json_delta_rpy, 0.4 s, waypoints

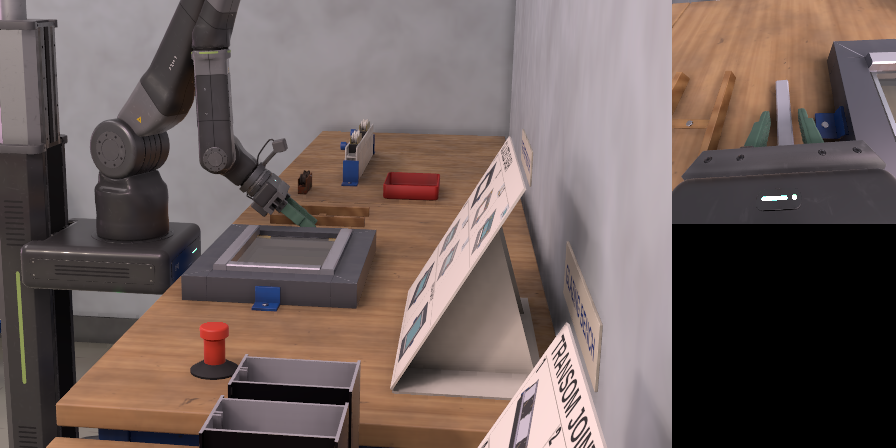R 422 6 28, 77 8 -63, 10 -99 0, 40. Base. Camera 731 -1943 495, -13 96 -23, 99 13 1

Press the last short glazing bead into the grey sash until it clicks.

{"arm": {"position": {"x": -0.1, "y": 0.4, "z": -1.4}, "grip": 0.00}, "base": {"forward": -0.1, "left": 0.0, "turn_left": 0.0}}
